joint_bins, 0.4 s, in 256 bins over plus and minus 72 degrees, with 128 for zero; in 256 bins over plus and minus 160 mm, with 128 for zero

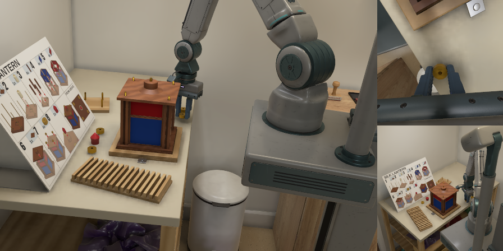R joints 39 41 7 125 -18 15 -92, 400 -217 29, 0 0 -100, 97 -23 0, 24. Torso joints 549. Base. Camera 171 1045 619, 14 -89 -44, -98 -20 8

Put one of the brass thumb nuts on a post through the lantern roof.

138 106 146 132 127 148 110 0 128 128 128 128
